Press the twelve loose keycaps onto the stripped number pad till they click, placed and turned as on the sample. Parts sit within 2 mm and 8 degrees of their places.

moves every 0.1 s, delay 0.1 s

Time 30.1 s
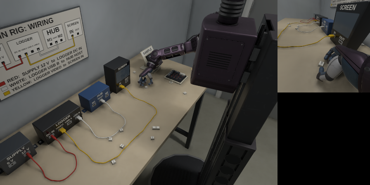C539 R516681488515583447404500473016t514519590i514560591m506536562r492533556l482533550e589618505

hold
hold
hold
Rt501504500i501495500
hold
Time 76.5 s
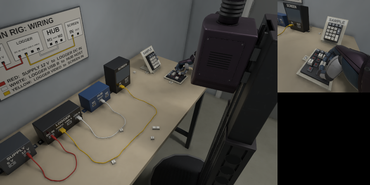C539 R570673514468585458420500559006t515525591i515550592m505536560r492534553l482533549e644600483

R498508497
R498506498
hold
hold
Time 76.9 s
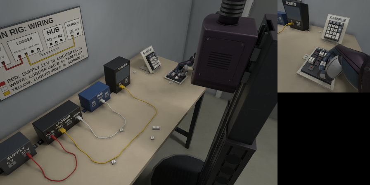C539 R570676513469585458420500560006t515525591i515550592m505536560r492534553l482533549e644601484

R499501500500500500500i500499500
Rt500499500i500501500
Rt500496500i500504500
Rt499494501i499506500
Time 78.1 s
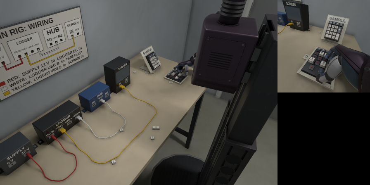C539 R570675513468585458420500560022t513516591i514564591m505536562r492534556l482533550e644600483

R502489496496500495500t501504500i499502502
R505494494495500493500i501495500e501483509
R506497493495500493500i501493500e501491504
R506499494495500493500i501494499e502499498
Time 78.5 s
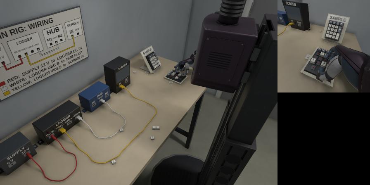C539 R572672511474585454421509560017t514519591i514563592m505536562r492534556l482533550e645594486

R504499496e501503497
hold
hold
hold
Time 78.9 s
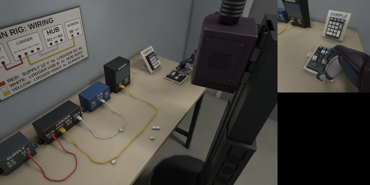C539 R574672510478584451421514560016t514520591i514560591m505536562r492534556l482533550e645594485

R501504498
R503507497
R502509496
R500509497
R500511496
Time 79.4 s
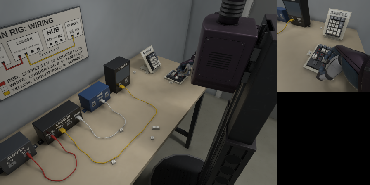C539 R574674510477584451421513560015t514520591i514559591m505536562r492534556l482533550e645596484

R501512495i499500502
R501511494i499501504
Ri498502505
Ri498503507
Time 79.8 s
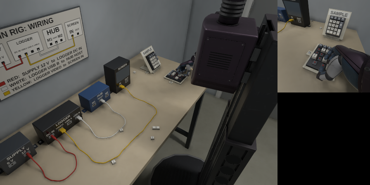C539 R574675510476585453421511560014t514520591i515557587m505536562r492534556l482533550e645598484

hold
Ri497504508
R502508494i497505508
R502503493i497506508e498495501
R502495493i497507508e498487501
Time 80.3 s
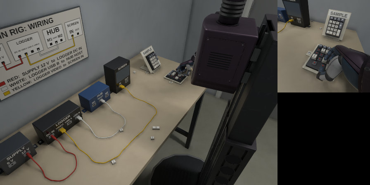C539 R574674510476585453421511560015t514520591i514558591m505536562r492534556l482533550e645597484

R501485494i497506506e498479501
R499475496i498504503e499473502
R498469498i500499498e500470503
R499473499i501496496e500474502
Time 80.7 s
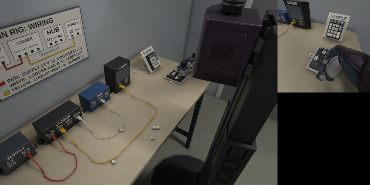C539 R575667509477584451421513560018t514520591i513564597m505536562r492534556l482533550e645590484

R499478500i501496496e499479501
R499479500i501498497e499480500
R499478499e499479500
R499479499e499479500
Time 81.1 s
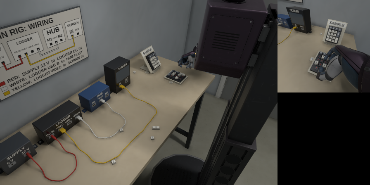C539 R575657509478584451421514560015t514520591i514559592m505536562r492534556l482533550e645578484

R499483499e498483499
Re498491499
hold
hold
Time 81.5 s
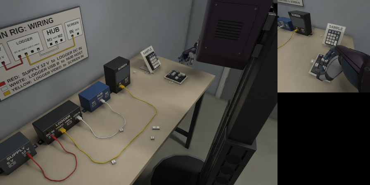C539 R575653509478584451421514560015t514520591i514559592m505536562r492534556l482533550e645573484

hold
hold
hold
R497500498
R493501495499500501500
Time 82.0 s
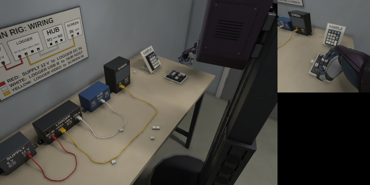C539 R575653509478584451421514560015t514520591i514559592m505536562r492534556l482533550e645574484

R486503490499500504500
R479506484499500507500e495514496
R471508478498501509500e493518496
R464509472497501511500e490521497
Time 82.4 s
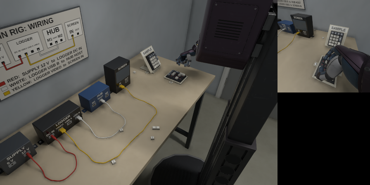C539 R569654504472582450420510560015t514520591i514559592m505536562r492534556l482533550e644576483

R457509467497501513500e487526496
R450508462497502514500e484529495
R445507456496502514500e480532494
R441504450495501513500e475533495
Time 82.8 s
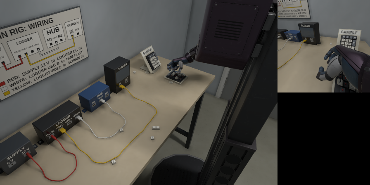C539 R552658491458574447421499561015t514520591i514559592m505536562r492534556l482533550e639585482

R438502444495501512500e470534495
R437499440495500511500e466533496
R439495435495498509500e462532497
R443493431495496506500e459529499
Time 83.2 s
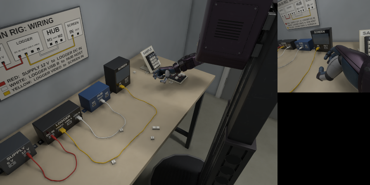C539 R525658466446561442422490562015t514520591i514559592m505536562r492534556l482533550e624601480

R448491427496494503500e455526500
R456489424498491501500e452522502
R466489424500488498500e451518503
R476490425503485497500
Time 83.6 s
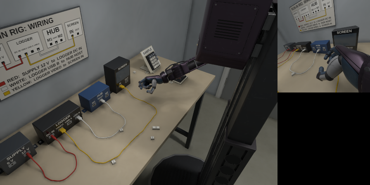C539 R509654441450557435417490555015t514520591i514559592m505536562r492534556l482533550e611609480

R486492428505482495500
R496495434508481494500
R505499442510480494500e452500507
R512502452512479494500
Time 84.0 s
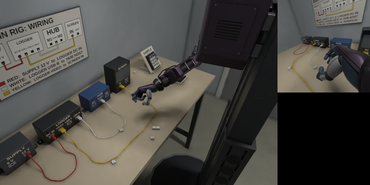C539 R505652414469565431406492534015t514520591i514559592m505536562r492534556l482533550e592614480

R517505462513480494500
R519506471513481494500e464494506
R520508478513483495500e467493506
R518508485512485496500e471492505
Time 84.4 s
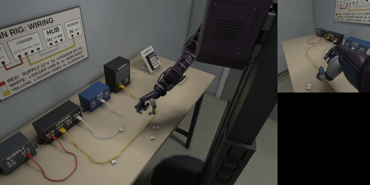C539 R513654401491578438400496509015t514520591i514559592m505536562r492534556l482533550e578612482

R515507491510488496500e478493504
R511505495508491497500e484495503
R507503497505495498500e490497502
hold
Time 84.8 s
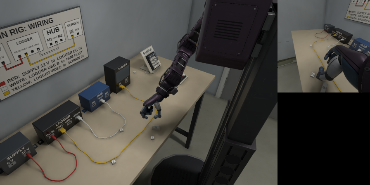C539 R519657398503585448400499494015t514520591i514559592m505536562r492534556l482533550e569610484

hold
R499500499
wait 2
R500509497500499500500
R500520495
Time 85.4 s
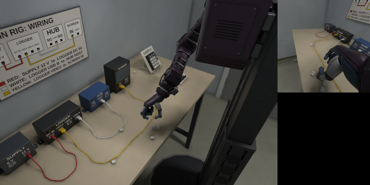C539 R519657398504586449400500493015t514520591i514559592m505536562r492534556l482533550e568610484

R501531493
R501537492
R501533493
R500525495
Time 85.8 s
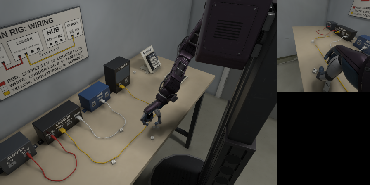C539 R519668396504586448400500492015t514520591i514559592m505536562r492534556l482533550e569613479

R500513497
hold
R500501499
hold
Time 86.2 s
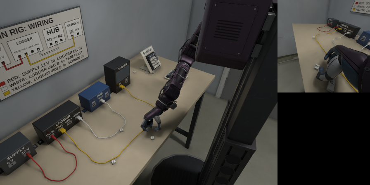C539 R520674395504586448400500492015t514520591i514559592m505536562r492534556l482533550e571615476

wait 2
R502509494
R503517489e503507486
R503520487500501500500e503508482
R502516490
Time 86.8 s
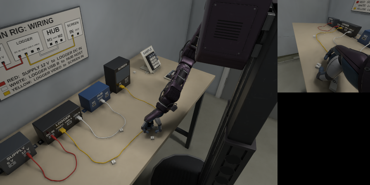C539 R520677393504586448400500492015t514520591i514559592m505536562r492534556l482533550e572616473

R501510494
hold
hold
hold
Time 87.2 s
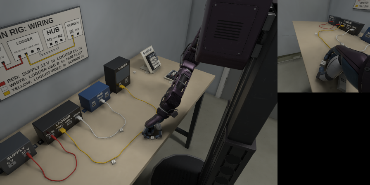C539 R521682390504586448400500493015t514520591i514559592m505536562r492534556l482533550e572618469

hold
hold
R500500499
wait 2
Rt500504500i500495500
hold
Ri500495500
Rt500502500i500495500
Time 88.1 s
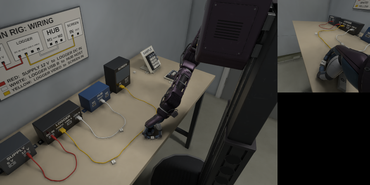C539 R521682390504586448400500493011t514522591i514556592m505536562r492534556l482533550e572618469

Rt500502500i500495500
Rt500498500i501495500
Rt500497500i501495500
Ri501495500
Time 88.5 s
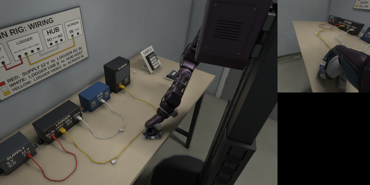C539 R521682390504586448400500493007t514523591i515550592m505536562r492534556l482533550e572618469

Ri501495500
Ri500495499
Rt500502499i500499499
Rm500500499r500500499
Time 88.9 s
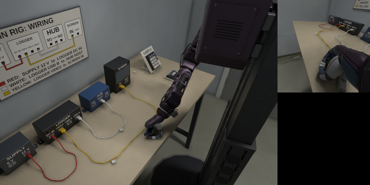C539 R521682390504586448400500493008t514521591i516546593m505536562r492534556l482533550e572618469

Rl500500499
Rm500500498r499500498
hold
hold
R500487500
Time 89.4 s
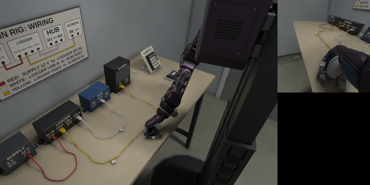C539 R521682390504586448400500493007t514522591i516548592m505536561r491534554l482533549e572618469

R501474502500502500500
R506467515500508500500
R513471530500516500500e532494522
R518482541500523500500e546494519
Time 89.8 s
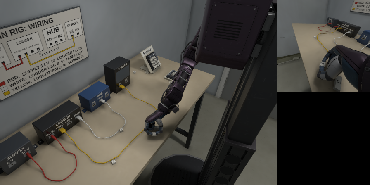C539 R522672394500586448400500499007t514522591i516548592m505536560r491534554l482533549e578616476

R520492546500526501500e552493514
R521499548500527501500e553492509
R520501548500527500500e549490507
R520501549500528500500e544488506
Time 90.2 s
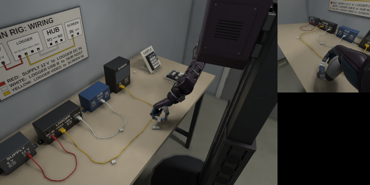C539 R529669412483585451405500532007t514522590i516548592m505536560r491534554l482533549e597613480

R520500549501528500500e539486505
R521500549501528501500e535486505
R520500548501527501500
R520500549500528500500
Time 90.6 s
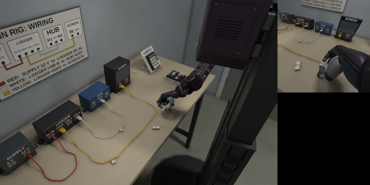C539 R537669431467586460423500564007t514522590i516548592m505536560r491534554l482533549e611607483

R520500548500528500500
R520500549500528500500e519486505
R520500548501527500500
R519500549501528500500e521488497
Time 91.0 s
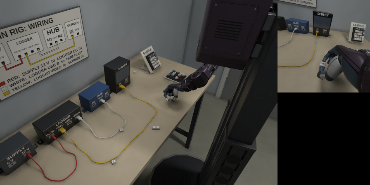C539 R544668450455585474451500587007t514522590i516548592m505536560r491534554l482533549e619602485

R519500548501528500500e528491487
R520500548501528500500e530493479
R520500548501528500500e529495475
R520500548500528500500e525497471
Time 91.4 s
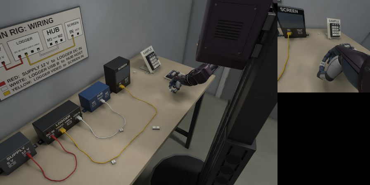C539 R551668467449586490480500598007t514522590i516548592m505536560r491534554l482533549e626599481

R520500549500528500500e521500469
R520500549501528500500e514503471
R520500548501528500500e507506474
R520500548501528500500e502510472
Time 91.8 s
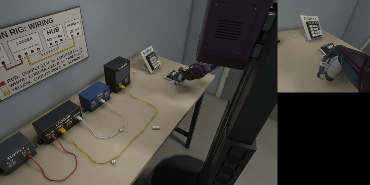C539 R559668489449585510521500598007t514522590i516548592m505536560r491534554l482533549e635599468

R519500547501527499500e497515469
R517503541501524499500e492515477
R514507532500519500500
R508512521500512500500
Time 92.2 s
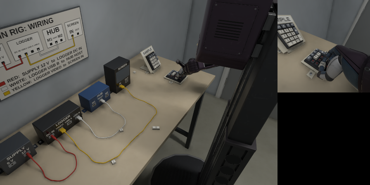C539 R566669506455585527551500586007t514522590i516548592m505536560r491534554l482533549e633604460

R504514512500507500500
R501510505
hold
hold
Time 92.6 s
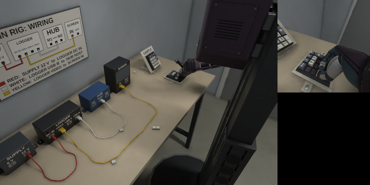C539 R568673511457585530559501581007t514522590i516548592m505536560r491534554l482533549e630606460

R499500499
hold
R499501499500501499500
R499502499500503499500e496505493
R499502499500505500500e494508488
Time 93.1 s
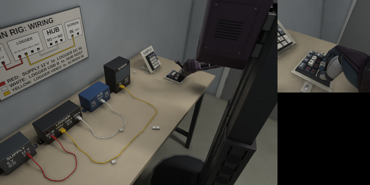C539 R568673511458586531559500581007t514522590i516548592m505536560r491534554l482533549e630606460

R499502499501505500500e493509486
R499503499501505500500
R499503500500505500500e491508487
R499503500500505500500e491507486
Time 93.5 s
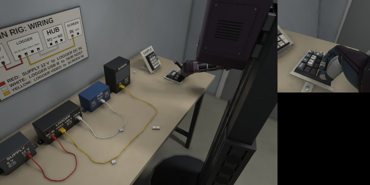C539 R568674511460585534565500576007t514522590i516548592m505536560r491534554l482533549e627610454

R500505499500504500500e491507487
Re494505491
R500505500
Ri500499499
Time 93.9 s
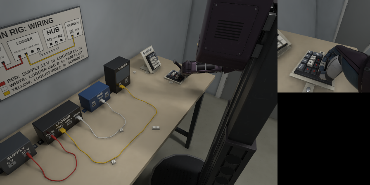C539 R568674511461585536568500574007t515522590i516548592m505536560r491534554l482533549e625612451

R499505500t499500500i500500501
Rt500498500i500502500
Rt499495501i499505500
Rt498492501i498513500m500500501
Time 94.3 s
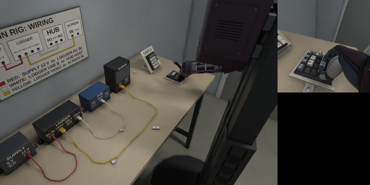C539 R569675511461585536568500574008t515522589i516548590m505536560r491534554l482533549e625612450

Rt498491502i498515501r500500501l500500501
R499504499t497491502i497514501m500500502
Rt497491502i498510501r500500502
R497501498499500500500i498506501
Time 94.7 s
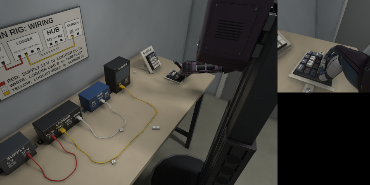C539 R569675511461585536568500574018t516518590i514561590m505536562r491534555l482533549e625612450

R496495497498500500500t497492501
R495492495497500502500t497493501i499502502
R494493493496500504500t499498500i500497501
R494497491495500505500t501507500i501495500
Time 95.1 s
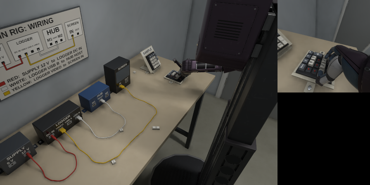C539 R567673510460585533568504574029t513510591i513565592m505536562r491534556l482533550e626611450

R494499492494500505500t501510499i501495499
R494499494495500504500
Ri500498500
hold
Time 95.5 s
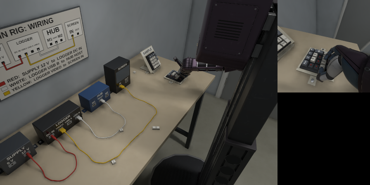C539 R565672507455585527567513573017t514519590i514560591m505536562r491534556l482533550e627611450

hold
hold
R497503497500500501500
R495506495
R495509496
